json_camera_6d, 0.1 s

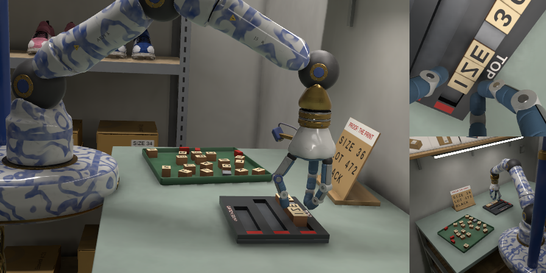R 199 124 975, -4 97 22, 99 0 15, 24, tips 0 -44 147, 8 4 147, -7 4 147. Base. Camera 372, 5 -98 -21
{"arm": {"position": [0.199, 0.124, 0.975], "rotation": [-0.145, -0.223, 0.964, 0.989, 0.003, 0.149], "gripper": 0.024, "thumb": [0.000, -0.044, 0.147], "index": [0.008, 0.004, 0.147], "middle": [-0.007, 0.004, 0.147]}, "base": [0.000, 0.000, 0.000]}

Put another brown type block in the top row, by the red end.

{"arm": {"position": [0.191, 0.099, 1.018], "rotation": [-0.245, -0.225, 0.943, 0.969, -0.018, 0.247], "gripper": 0.024, "thumb": [0.000, -0.044, 0.147], "index": [0.007, 0.005, 0.146], "middle": [-0.007, 0.004, 0.147]}, "base": [0.000, 0.000, 0.000]}
